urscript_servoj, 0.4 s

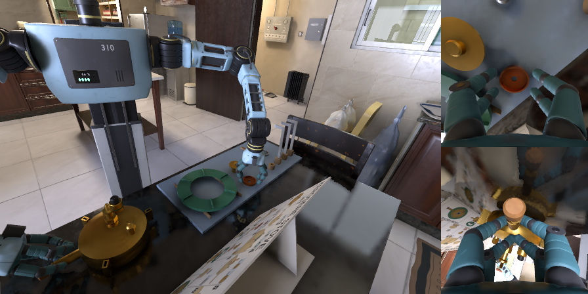R joints 45 42 -66 69 -63 62 -28, 494 -131 818, -5 78 -63, -88 -33 -34, 14, tips 18 -16 130, 19 14 130, -19 5 131, -19 -5 131. L joints 82 83 -117 97 -96 55 76, 373 463 795, -1 0 -100, 50 87 0, 55, tips 18 36 131, 19 -35 131, -19 -36 131, -19 36 131. Torso joints 726. Base. Camera 892 78 1302, -78 37 -51, 40 92 5
servoj([0.7880, 0.7281, -1.1491, 1.2063, -1.0960, 1.0867, -0.4890]) # right
rq_move(222) # right
set_thumb([0.018, -0.016, 0.130]) # right
set_index([0.019, 0.014, 0.130]) # right
set_middle([-0.019, 0.005, 0.131]) # right
set_ring([-0.019, -0.005, 0.131]) # right
servoj([1.4231, 1.4471, -2.0415, 1.6919, -1.6772, 0.9646, 1.3337]) # left
rq_move(128) # left
set_thumb([0.018, 0.036, 0.131]) # left
set_index([0.019, -0.035, 0.131]) # left
set_middle([-0.019, -0.036, 0.131]) # left
set_ring([-0.019, 0.036, 0.131]) # left
set_torso([0.726])
set_base([0.000, 0.000, 0.0000])

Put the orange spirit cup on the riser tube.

servoj([0.7882, 0.7278, -1.1499, 1.2087, -1.0964, 1.0861, -0.4870]) # right
rq_move(255) # right
set_thumb([0.019, -0.004, 0.125]) # right
set_index([0.020, -0.007, 0.120]) # right
set_middle([-0.019, -0.016, 0.119]) # right
set_ring([-0.019, 0.017, 0.119]) # right
servoj([1.4027, 1.4296, -2.0489, 1.6737, -1.6774, 0.9352, 1.3362]) # left
rq_move(132) # left
set_thumb([0.018, 0.034, 0.131]) # left
set_index([0.019, -0.033, 0.131]) # left
set_middle([-0.019, -0.033, 0.131]) # left
set_ring([-0.019, 0.033, 0.131]) # left
set_base([0.000, 0.000, -0.0002])
